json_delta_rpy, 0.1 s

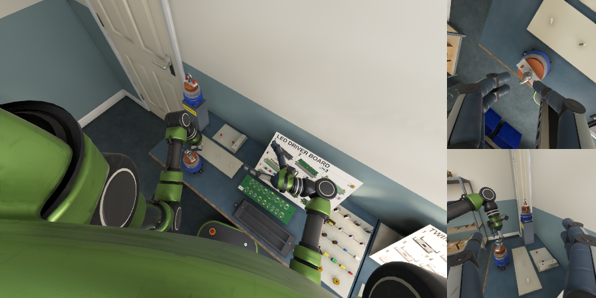R 418 -12 397, 53 85 0, 85 -53 0, 126, tips 0 -75 146, 12 74 147, -12 74 147. L 432 325 217, -4 31 -95, 18 -93 -31, 36, tips 0 27 145, 12 -26 147, -12 -26 147. Camera 93 22 1025, 43 15 -89, 33 -94 0

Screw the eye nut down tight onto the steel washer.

{"left": {"position": {"x": -0.2, "y": 0.7, "z": 0.1}, "rotation": {"roll": -1.4, "pitch": -0.9, "yaw": 6.6}}}
